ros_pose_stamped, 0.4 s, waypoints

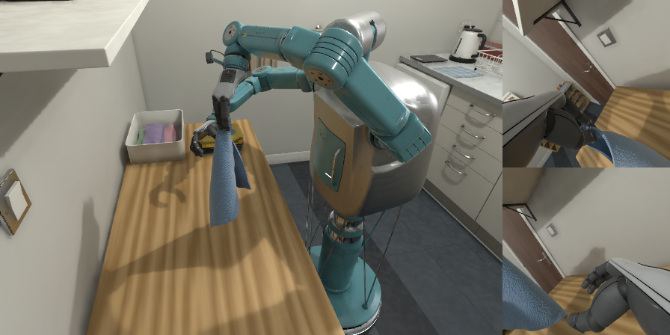R 522 -137 210, -13 93 -34, 99 14 0, 47, tips 15 16 125, 21 78 125, 4 78 125. L 501 86 413, 4 8 -100, -44 -89 -9, 0, tips 14 -39 124, 21 -50 125, 4 -49 126. Base. Camera 613 806 772, -21 -80 -56, -97 25 0
right_pose: {position: {x: 0.5220, y: -0.1370, z: 0.2103}, orientation: {x: -0.539, y: -0.618, z: -0.376, w: 0.432}}
right_gripper: {position: 0.0473}
right_thumb: {thumb_x: 0.0150, thumb_y: 0.0155, thumb_z: 0.1246}
right_index: {index_x: 0.0211, index_y: 0.0776, index_z: 0.1252}
right_middle: {middle_x: 0.0041, middle_y: 0.0782, middle_z: 0.1253}
left_pose: {position: {x: 0.5012, y: 0.0858, z: 0.4125}, orientation: {x: -0.973, y: 0.227, z: -0.012, w: 0.044}}
left_gripper: {position: 0.0000}
left_thumb: {thumb_x: 0.0137, thumb_y: -0.0392, thumb_z: 0.1244}
left_index: {index_x: 0.0215, index_y: -0.0496, index_z: 0.1254}
left_middle: {middle_x: 0.0037, middle_y: -0.0490, middle_z: 0.1265}
base: {forward: 0.0000, left: 0.0000, turn_left: 0.000}

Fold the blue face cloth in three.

right_pose: {position: {x: 0.5250, y: -0.1356, z: 0.2110}, orientation: {x: -0.530, y: -0.623, z: -0.373, w: 0.438}}
right_gripper: {position: 0.0474}
right_thumb: {thumb_x: 0.0151, thumb_y: 0.0156, thumb_z: 0.1246}
right_index: {index_x: 0.0212, index_y: 0.0780, index_z: 0.1252}
right_middle: {middle_x: 0.0043, middle_y: 0.0787, middle_z: 0.1253}
left_pose: {position: {x: 0.4974, y: 0.0848, z: 0.4132}, orientation: {x: -0.946, y: 0.321, z: -0.016, w: 0.043}}
left_thumb: {thumb_x: 0.0207, thumb_y: -0.0803, thumb_z: 0.1006}
left_index: {index_x: 0.0176, index_y: -0.0219, index_z: 0.1094}
left_middle: {middle_x: 0.0055, middle_y: -0.0331, middle_z: 0.1167}
base: {forward: 0.0000, left: -0.0002, turn_left: 0.000}
